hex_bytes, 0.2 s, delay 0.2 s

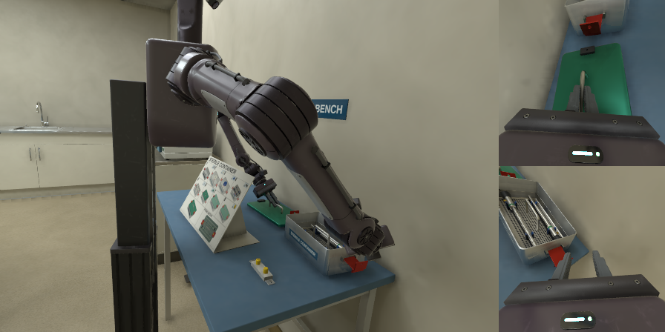R 362 355 676, 49 48 73, 84 -48 -25, 41. L 156 451 1220, 59 64 -49, -80 38 -47, 8. Base. Camera 506, 1 22 98, 100 -6 0

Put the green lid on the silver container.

8067FD7FF800800800A0C95775F6F8800800800FFF800800800
